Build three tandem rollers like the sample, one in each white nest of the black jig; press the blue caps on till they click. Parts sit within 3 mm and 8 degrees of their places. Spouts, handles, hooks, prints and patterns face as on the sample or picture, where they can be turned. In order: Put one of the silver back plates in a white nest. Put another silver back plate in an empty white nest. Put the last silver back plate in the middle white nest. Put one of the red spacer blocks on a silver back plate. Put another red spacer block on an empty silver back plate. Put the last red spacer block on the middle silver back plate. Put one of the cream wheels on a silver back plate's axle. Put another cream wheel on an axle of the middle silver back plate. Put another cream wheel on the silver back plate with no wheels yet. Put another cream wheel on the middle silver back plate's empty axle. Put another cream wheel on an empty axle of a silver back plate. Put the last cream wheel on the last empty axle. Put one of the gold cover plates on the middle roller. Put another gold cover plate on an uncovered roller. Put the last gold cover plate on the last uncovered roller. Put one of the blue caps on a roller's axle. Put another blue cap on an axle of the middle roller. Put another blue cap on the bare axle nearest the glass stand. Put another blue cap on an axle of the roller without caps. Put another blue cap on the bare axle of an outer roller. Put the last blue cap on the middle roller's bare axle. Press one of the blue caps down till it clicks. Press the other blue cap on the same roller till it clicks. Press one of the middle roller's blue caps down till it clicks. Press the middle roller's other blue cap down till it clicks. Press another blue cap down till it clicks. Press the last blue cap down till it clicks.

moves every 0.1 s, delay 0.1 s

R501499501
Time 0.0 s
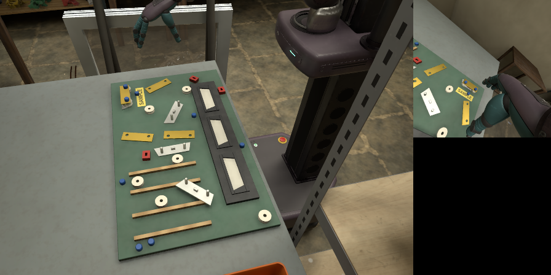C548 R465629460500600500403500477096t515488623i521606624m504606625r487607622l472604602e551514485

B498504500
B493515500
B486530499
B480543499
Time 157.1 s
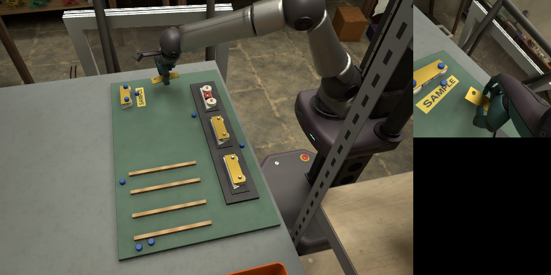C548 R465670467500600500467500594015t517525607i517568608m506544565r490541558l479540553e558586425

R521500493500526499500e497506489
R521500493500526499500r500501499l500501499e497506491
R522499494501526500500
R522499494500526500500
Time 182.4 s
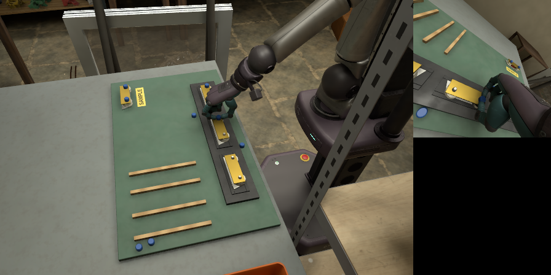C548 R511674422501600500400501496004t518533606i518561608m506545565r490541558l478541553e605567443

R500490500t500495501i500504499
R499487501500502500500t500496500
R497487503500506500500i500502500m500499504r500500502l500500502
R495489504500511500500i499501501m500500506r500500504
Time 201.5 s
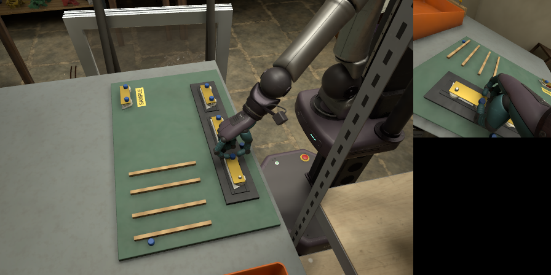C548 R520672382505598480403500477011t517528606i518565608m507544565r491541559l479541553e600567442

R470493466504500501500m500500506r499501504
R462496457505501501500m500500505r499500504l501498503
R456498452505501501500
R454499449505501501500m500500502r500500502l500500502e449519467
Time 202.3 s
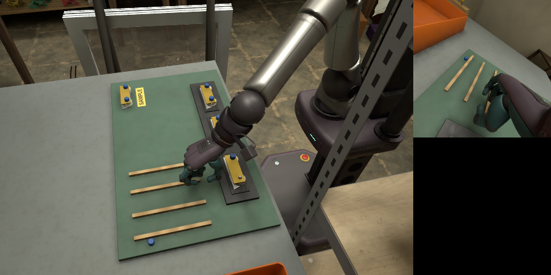C548 R497669357503599489403501478012t517527606i517566608m507543574r490541565l478539559e576575427

R454501449505500502500
R455503450505500502500
R457512452505500502500
R461521456504500502500
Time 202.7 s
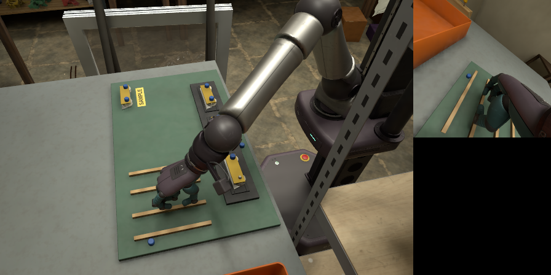C548 R482670340502600496403501478012t517527606i517566608m507543574r490541566l478539559e562586414

R470525466
R479522476502501501500
R489514487
hold
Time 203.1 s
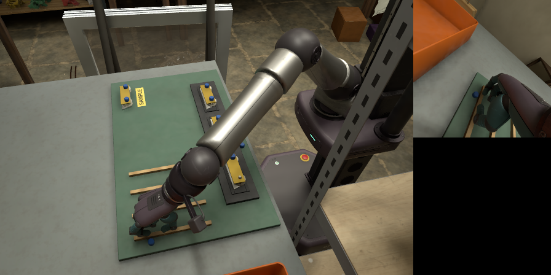C548 R471677328501600500403501478012t517527606i517566608m507543574r490541566l478539559e553601403

R498502499500500501500
hold
R500499501
hold
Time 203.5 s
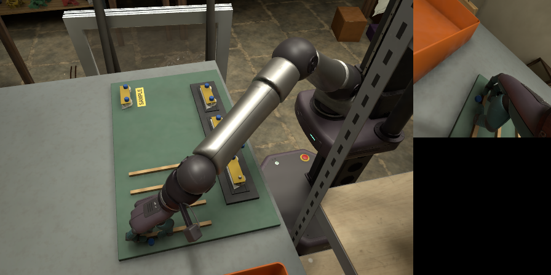C548 R470679326500600500402500478012t517527606i517566608m507543574r490541566l478539559e552604400

R500500500t500501500i500498499
R498501498t500504499i500496498m500500498r500500498l501501498
R497504497t500501500i500499500m499500500r500499500l501500500
R498508497t500503499i500498499m500500498r500500498l501501499
R499509499499499500500t500501501i500500501m500500501r500500501l500500501
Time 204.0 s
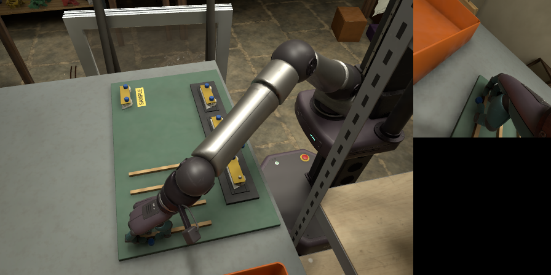C548 R469680325500600500402500478009t517530606i518564607m506543573r490540565l479539559e552605400

R500508500t500501500i500498500
R500506501t500499501i500501501
Rt500501499i500498499
Rt500500501i500500501
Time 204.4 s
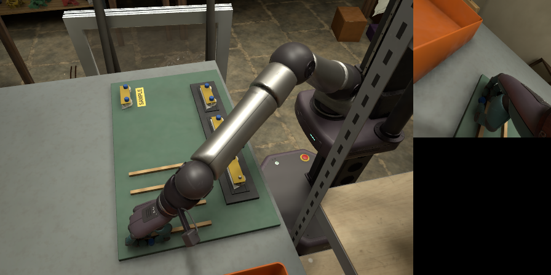C548 R469682325500600500403500477008t517530606i518564607m506543574r490540566l478539559e551606399

hold
Rt500499501i500500501
hold
Rt500505500i500495500
hold
R501500501i500495500
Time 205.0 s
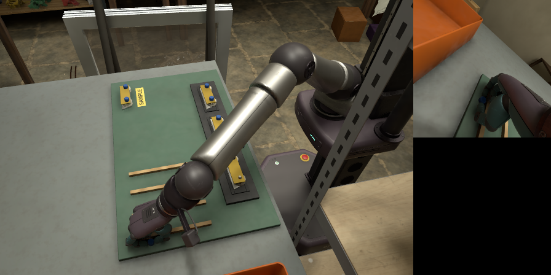C548 R468683325500600500403500477005t517532607i518561608m506543574r490540566l478539559e551606399

Rt500499499i500499499
R501501501t501502498i501496498m500500498r500500498l501500498
Rm500500497r500500497
Rm500500497l501500497
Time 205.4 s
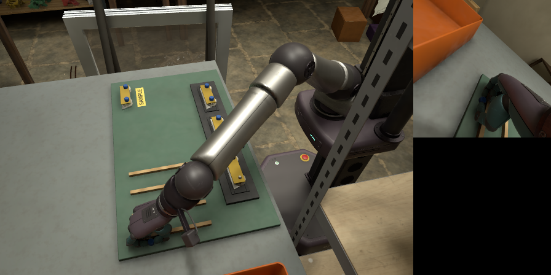C548 R468683325500600500403500477004t517533606i518560608m506543573r490540565l479539558e551606399

R501498501m500500497r500500497
R501495501t500503499m500500497r500500497l500500498
R503489503m500500497l500500498
R506481505m500500497r500501497l500501498
R516470513
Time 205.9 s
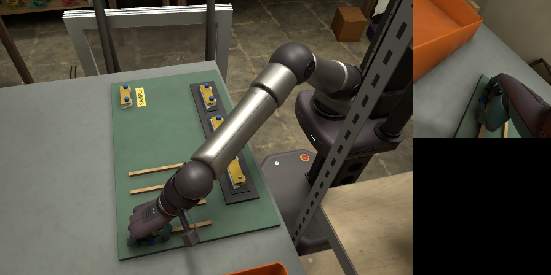C548 R469682325500600500403500477003t518533606i518560608m506543568r490540561l479539555e551606399

R527463522
R540466532m500501499r500501499l500501499e530452531
R550475540e537450535
R556486545501500500500e541452536
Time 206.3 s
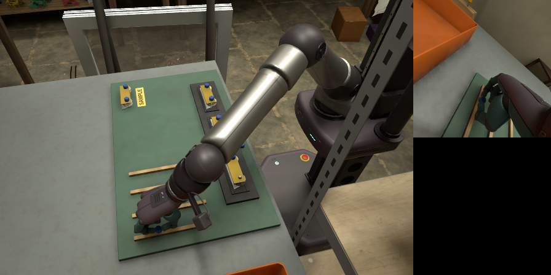C548 R475672330500600499403500477003t518533606i518560608m507544566r490541559l479540554e557595405

R559494547
R560498548
R560500548
R560500548
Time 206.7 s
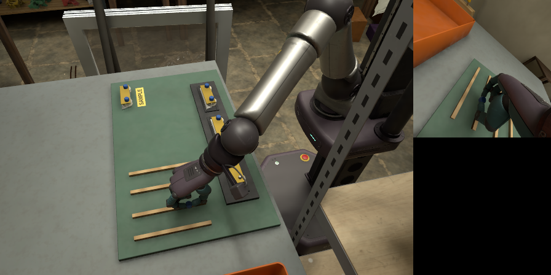C548 R493669344499600500403499477004t518533606i518560608m506544566r490542559l478541553e571580416

R559499547
R557499545
R552500542
R541503534
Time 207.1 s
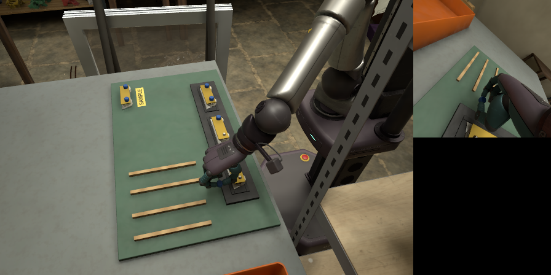C548 R512669359499600500403499477004t518533606i518560608m506544566r490542559l478541553e586571427

R530506524
R517506514
hold
hold
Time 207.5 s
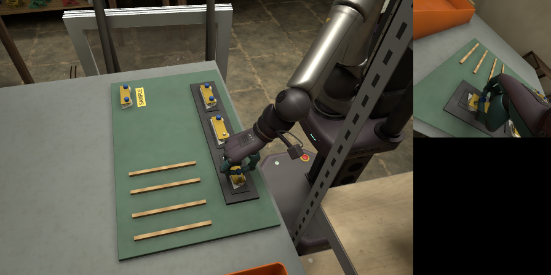C548 R523670368499600500403499477004t518533606i518560608m506544566r490542559l478541553e595568434

hold
R501499501
hold
R501500500
R501502499
R501503497
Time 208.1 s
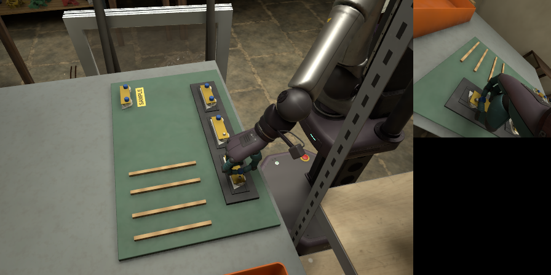C548 R524671368500600500403500477004t518533606i518560608m506544566r490542559l478541553e596568434

R500504497
R500504497
hold
R501503500
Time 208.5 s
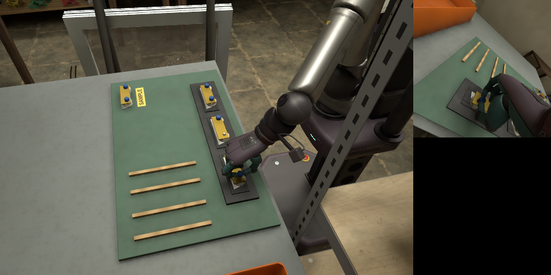C548 R524672367500600500403500477004t518533606i518560608m506544566r490542559l478541553e594569433

R501502501
R501502501
R501502501
R500502501
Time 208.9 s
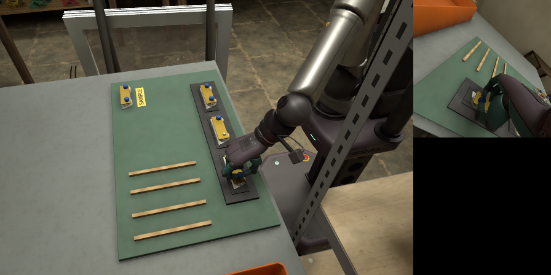C548 R524673367500600500403500478004t518533606i518560608m506544566r490542559l478541553e594569432

R500503501
hold
hold
R501500501
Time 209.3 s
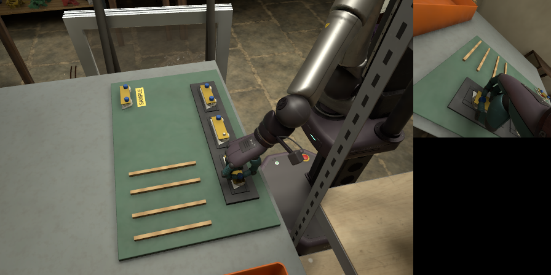C548 R524674367500600500403500478004t518533606i518560608m506544566r490542559l478541553e593569432

hold
hold
R501499501t500502499i500498499
R501498501t500501500i500499500
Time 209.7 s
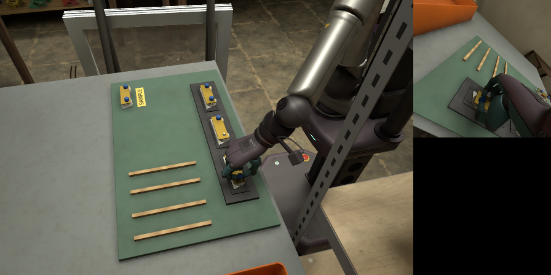C548 R524674367500600500403500477004t518533606i518560608m506544566r490542559l478541553e593569432

R501496501t500498500i500502500
R501494501t500496500i500504500
R500489502500499500500t500494500i500506500m500500502r500499502l500499501
R500486503500497500500i499505500m500499505r500498503
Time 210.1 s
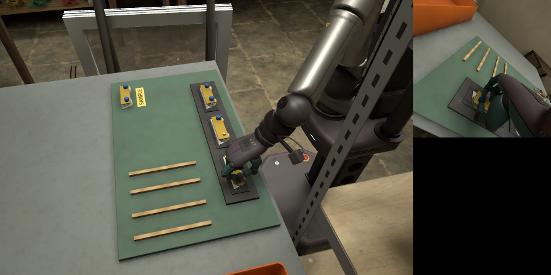C548 R524673367500600500403500477008t518530606i518563608m506544566r490542559l478541553e594569432

R501486506500493500500t500498500m500500506r500498504l500500502
R501490510500488500500m500500505l500500502
R502494515500482500500m500500504r500500502
R502497518500478500500r500500502l500500502
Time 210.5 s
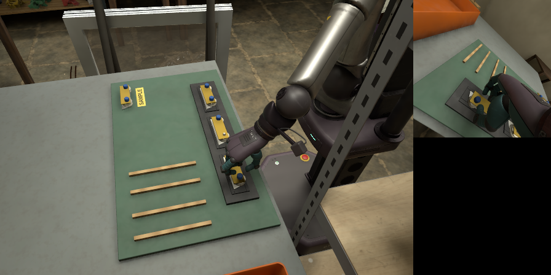C548 R524670369500600501405500469013t518527607i517567608m506544572r490540563l478540555e596568435

R503498520500475500500r500500502
R502499521499474500500r500500502l500500502
R502499521499475500500r500500502
R501499520499476501500l501499503
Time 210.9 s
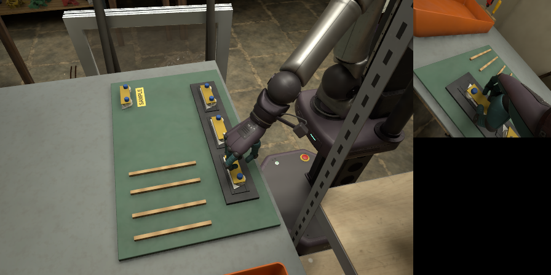C548 R525669374501600500416501445013t518527607i517567608m506543574r490540565l478540557e600567441

R501499519500475501500l501499502
R501499519500474501500
R502499520500473500500
R503499520499473500500
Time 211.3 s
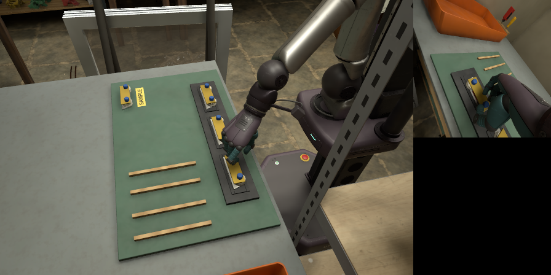C548 R525669381500600501434501425013t518527607i517567608m506543574r490540566l479539560e601567444

R502498519499473500500
R502498519499473500500e490501508
R502499520499473500500e487502509
R502499521499473500500e486502510
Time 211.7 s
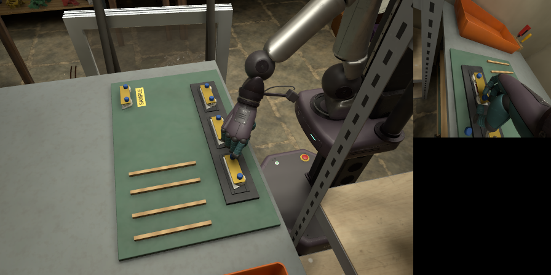C548 R526669387500600500458501409013t518527607i517567608m506543574r490540566l479539560e599567446

R503500521500473500500
R503499521500473500500
R503500520500473500500
R502500521500473500500
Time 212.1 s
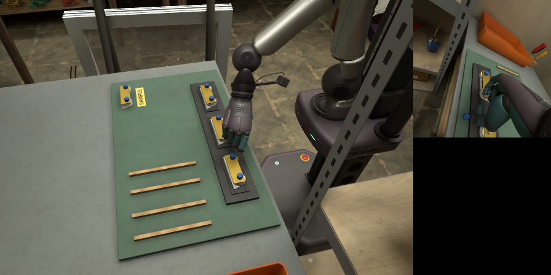C548 R527669393500600500487500401013t518527607i517567608m506543574r490540566l479539560e595568448

R502500520500475500500
R502501518500477500500
R502509514500482500500
R502518510500488500500
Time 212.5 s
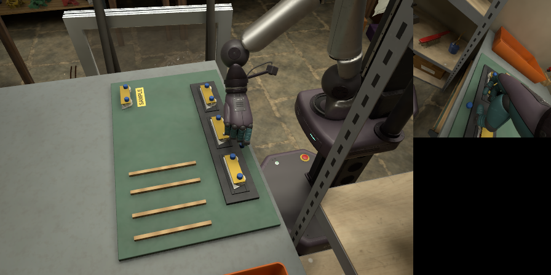C548 R527669399500600500514500401013t518527607i517567608m506543574r490540566l479539560e589569451

R501525506500493500500
R501525503
R501518502
R501510501
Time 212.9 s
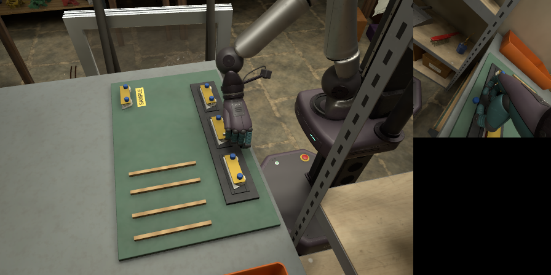C548 R527677401500600500522500402013t518527607i517567608m506543574r490540566l479539560e582571454

hold
R501501500500500500500
hold
hold
R502501500t500501500i500499500
